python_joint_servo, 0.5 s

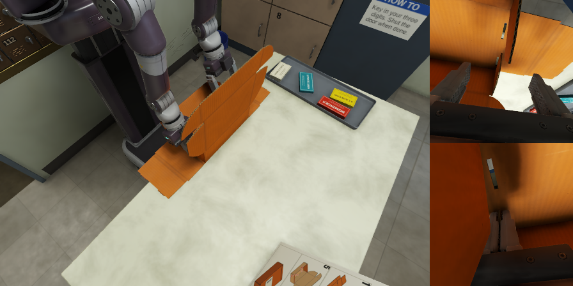R joints -12 71 34 81 12 -32 2, 456 -133 820, 44 -2 -90, 4 100 0, 7. L joints -14 50 43 96 9 -35 4, 420 123 899, 44 -2 -90, 2 100 0, 94. Torso joints 891. Base. Camera 758 -379 1519, -32 39 -86, 79 61 -1
right.servo_j([-0.202, 1.232, 0.593, 1.416, 0.211, -0.556, 0.040])
right.gripper.move(0.007)
left.servo_j([-0.237, 0.869, 0.759, 1.676, 0.154, -0.614, 0.067])
left.gripper.move(0.094)
torso.move(0.891)
base.move(0.000, 0.000, 0.000)

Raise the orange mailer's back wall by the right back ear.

right.servo_j([-0.204, 1.239, 0.592, 1.410, 0.216, -0.556, 0.036])
left.servo_j([-0.259, 1.027, 0.801, 1.566, 0.157, -0.704, 0.093])
